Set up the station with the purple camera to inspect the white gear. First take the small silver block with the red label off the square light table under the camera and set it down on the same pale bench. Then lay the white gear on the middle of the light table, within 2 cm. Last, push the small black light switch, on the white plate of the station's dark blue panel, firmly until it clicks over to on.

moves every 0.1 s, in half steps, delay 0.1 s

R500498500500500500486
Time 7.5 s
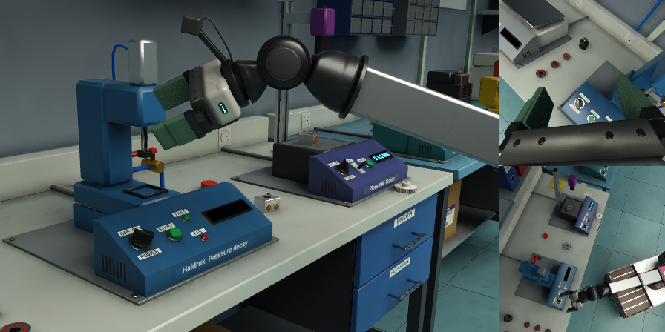C515 R467536448410543507489461591094e535523442

R504500509
R513502524
R525506550
R539510573498502498500
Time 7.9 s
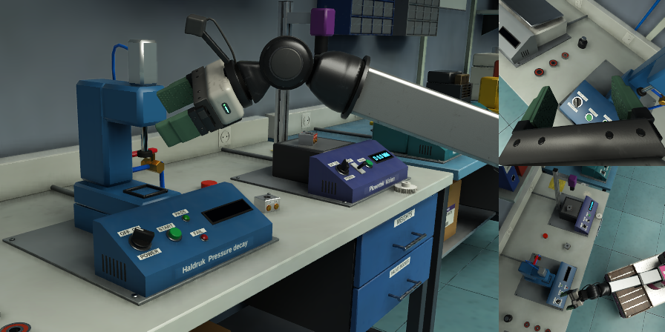C515 R469536451410543507489461592080e536523444

R549514592495502497500
R555516601495504497500
R556516606495506495500
R559518608492506493500
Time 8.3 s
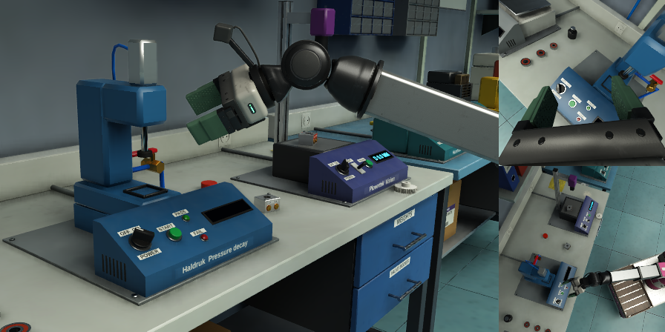C515 R480540472411545508490465593080e547526463

R559518608492506493500
R558518606492508493500
R556516606492508493500
R556516606490508494500
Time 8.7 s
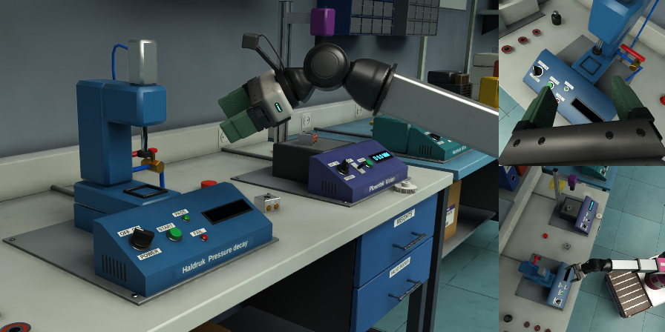C515 R491543490414549509493470595080e554527477

R557516608490508494500
R558518606492508493500
R558518606492506493500
R558516606492506493500
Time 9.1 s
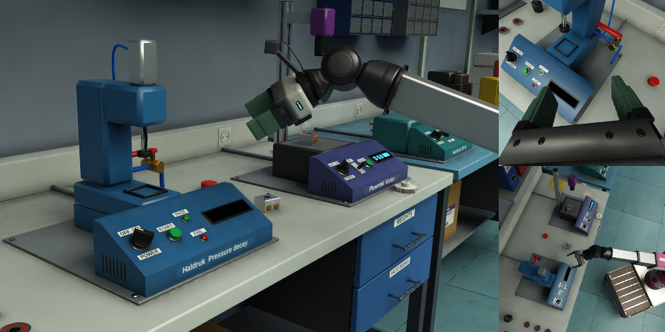C515 R502547512416553510496476597080e564528495

R556516606490508494500
R556516606492508493500
R556518606492508493500
R558516606492506493500
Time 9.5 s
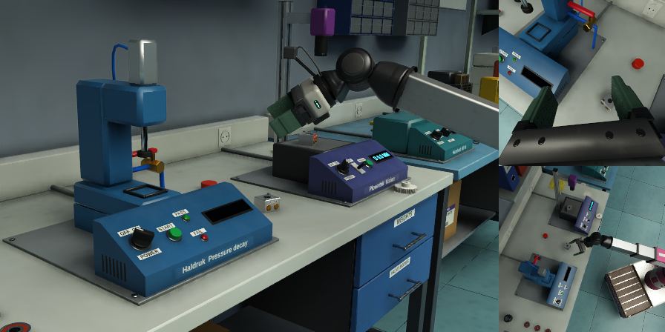C515 R515551536419558510500483598080e575530519

R558518606492508493500
R556516606492508493500
R554516607492508493500
R554516607490506494500
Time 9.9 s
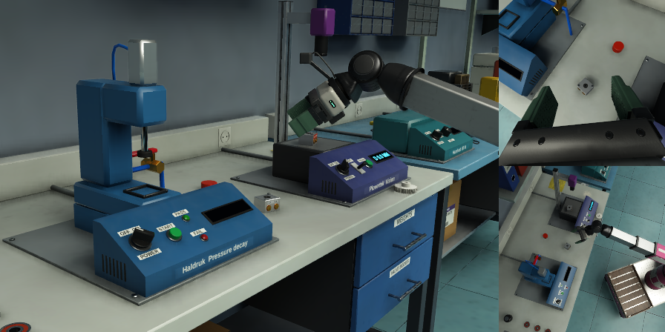C515 R526554555422561511504487599080e582532533

R552516607490506494500
R550516608492508492500
R549516610492508492500
R547516611492508493500
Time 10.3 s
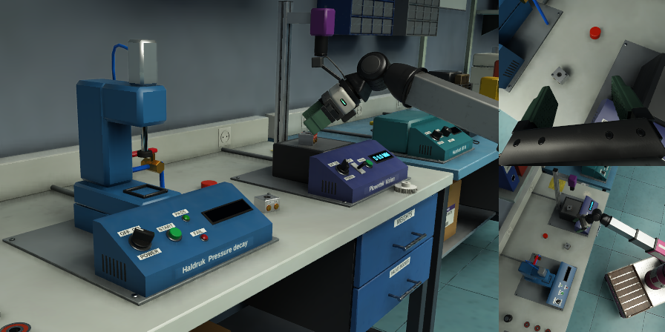C515 R536558577425566510508493599080e589533553

R543516613492506493500
R537516613493506495500
R531516612495504495500
R523514612497504497500
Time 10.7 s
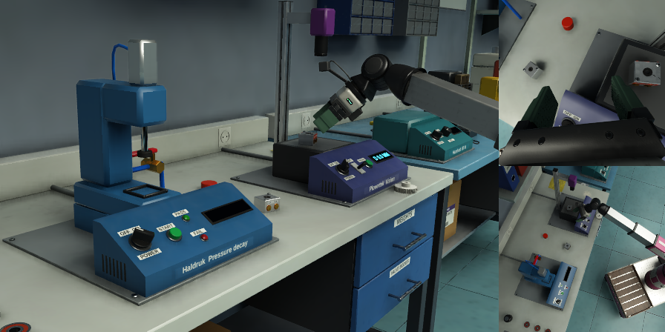C515 R545561600428569509512499599080e595534574

R514512601
R505510587500502498500
R498506566
R494502546
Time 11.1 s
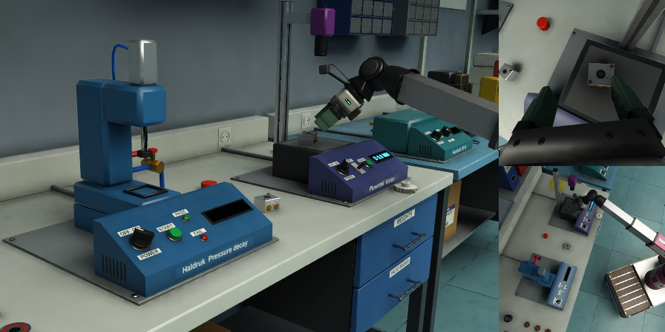C515 R547564619429570509513500599080e597536593

R495500526
R496498509
hold
hold
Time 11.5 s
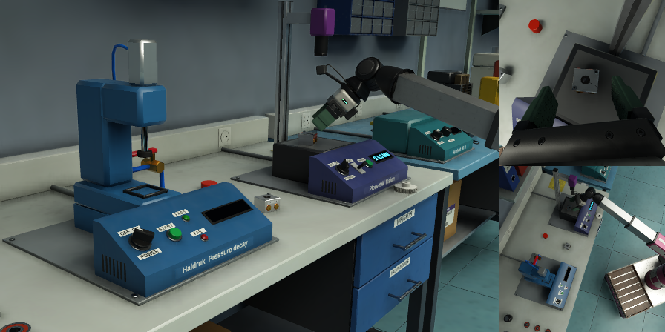C515 R547565624429570510513500599080e596536600

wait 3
R499496496
R499494496
R499494496
hold
hold
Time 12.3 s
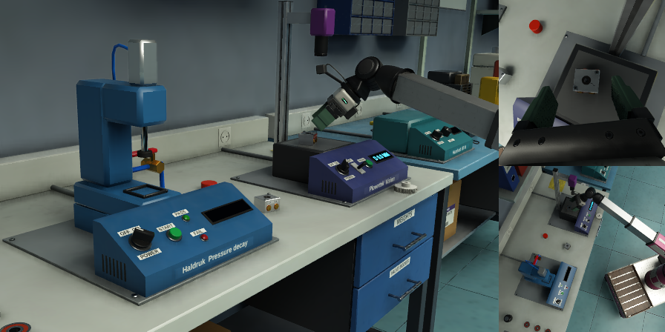C515 R547564624429570510513500599080e596536600

R492506500500508500500
R484516503500516500500
R479524507500526500500
R478526511500530500500
R477528509500526500500
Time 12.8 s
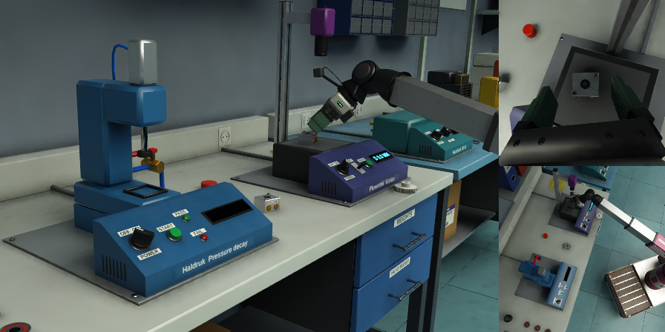C515 R544567625431570516523500597080e593539598

R477528507500516500500
R480522504500508500500
R484514503
R492506500
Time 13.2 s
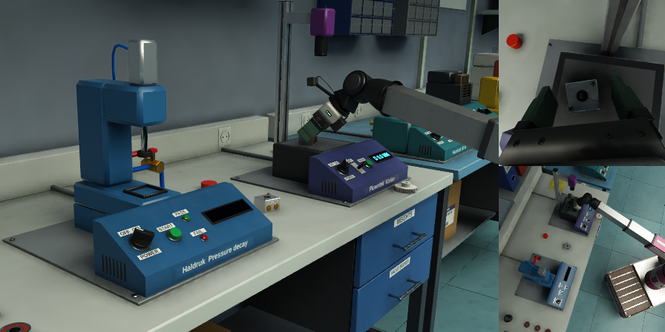C515 R540573627433570525535500593080e588544596

hold
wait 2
R500496498500500500460
R500496498500500500460
R500498498500500500460
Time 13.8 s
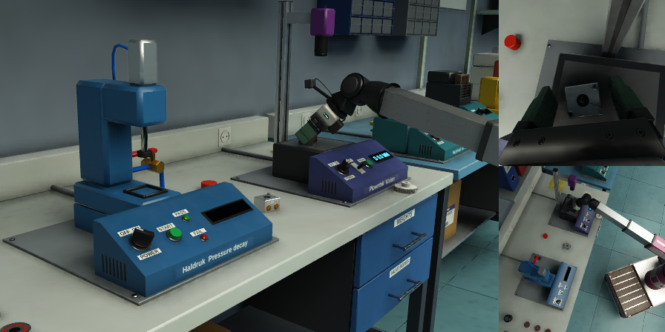C515 R539574627433570525536500593080e587545596

R500498498500500500460
R500498498500500500460
R500498498500500500490
R500498498500500500490
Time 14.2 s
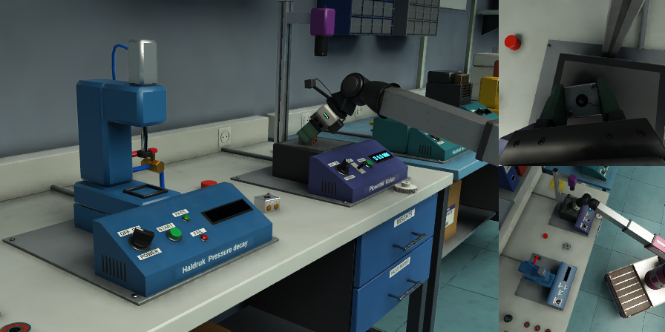C515 R539574627433570525536501593043e587545596

R500498498500500500490
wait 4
R498482492
R498468482
R498462455
R498466427
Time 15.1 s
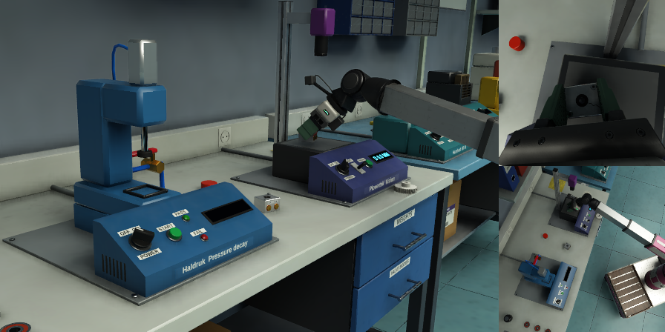C515 R539571625433570525536501593043e587543595

R497474400
R494484387
R495494382
R494496380502502502500
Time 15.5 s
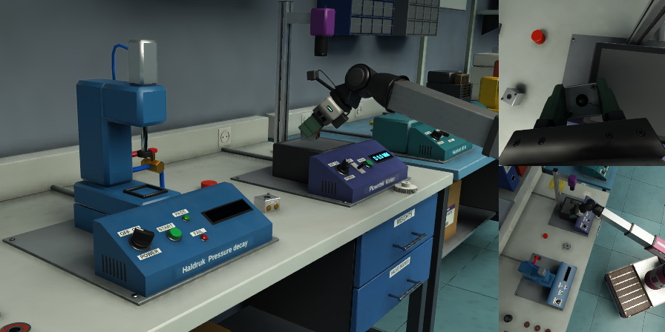C515 R538567606433570525536501593043e587539578

R495498384
R496502386
R495510395
R497516402
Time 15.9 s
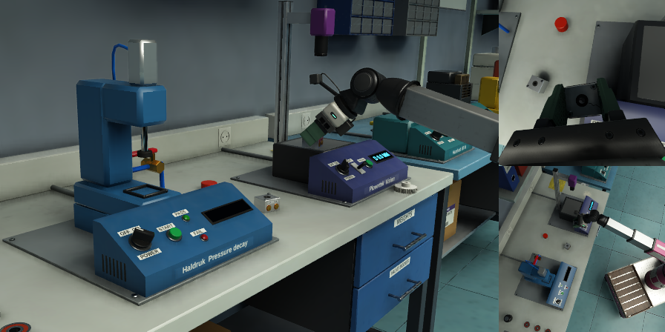C515 R537568583433569527537500593043e587540556

R496524415
R498532425
R496542435500502500500
R498550443
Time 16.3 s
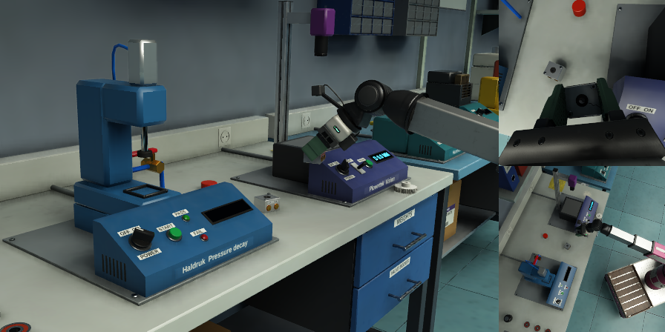C515 R536575565433569527537500593043e588547537

R498562453
R500568463
R499568476
R499564486
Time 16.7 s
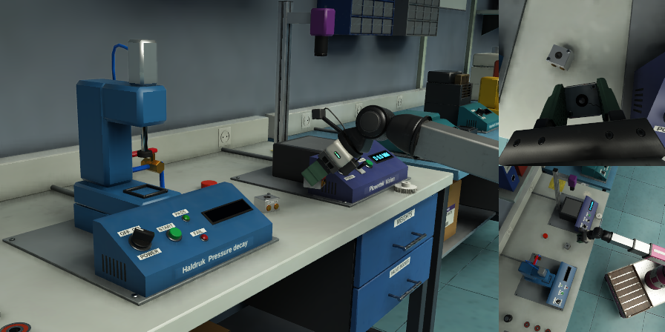C515 R536589558433569527538500593043e588559530

R501552494
R499536496
R500516498
hold
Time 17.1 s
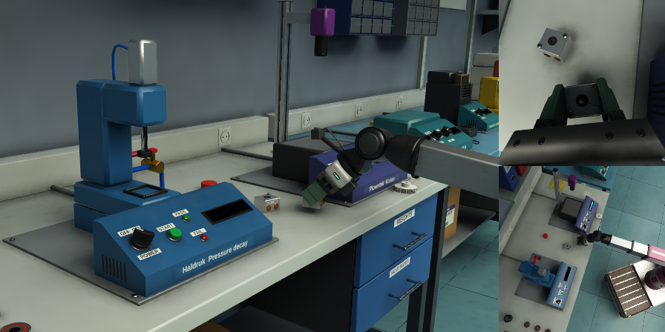C515 R536597557433569527538500593043e588566529

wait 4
R500498500
hold
R500498500
hold
hold
R500500500
R500504500
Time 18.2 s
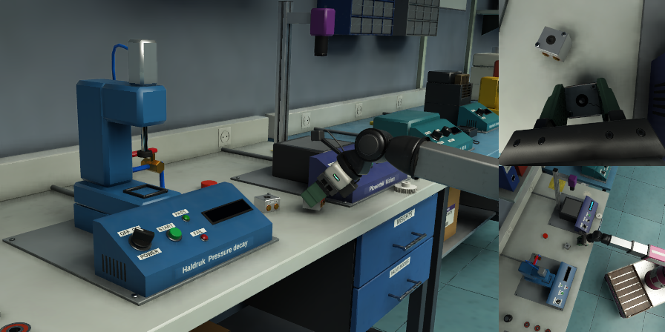C515 R536597557433569527538500593043e588566529

R500508500
R500510498
R500510498
R500510498
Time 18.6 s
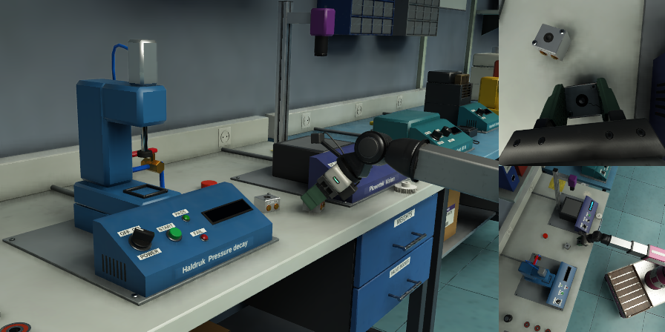C515 R536599557433569527538500593043e588568529

R500498498
hold
hold
hold
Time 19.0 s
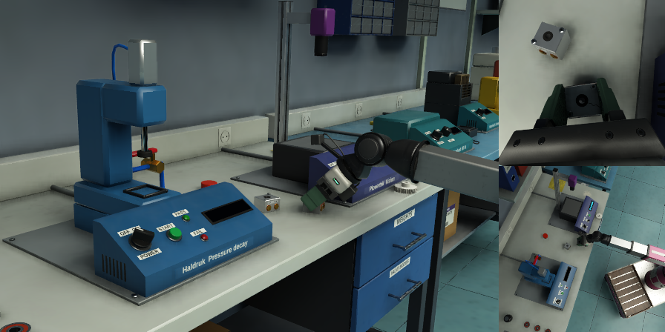C515 R536599557433570527538500593043e588568529

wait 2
R500498500500500500540
R500498500500500500540
R500498500500500500540
R500498498500500500514
